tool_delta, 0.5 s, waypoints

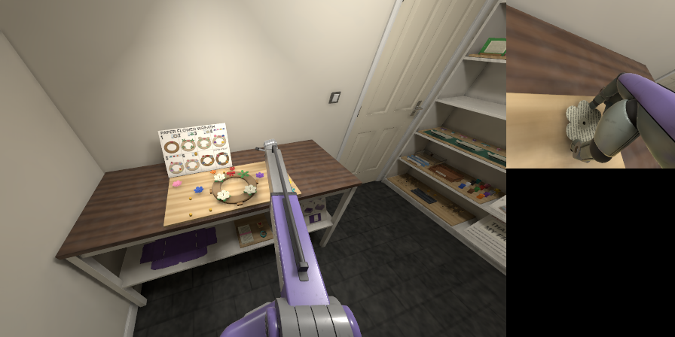R 127 701 949, 0 100 0, 37 0 93, 31, tips 15 10 122, 15 78 123, 7 35 84, -9 31 76, -18 32 68. Base. Camera 735, 0 62 78, 100 0 0

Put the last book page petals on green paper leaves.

R503496481500500499497t500502500i500497500m500500499r500500499l500500501 B500500500
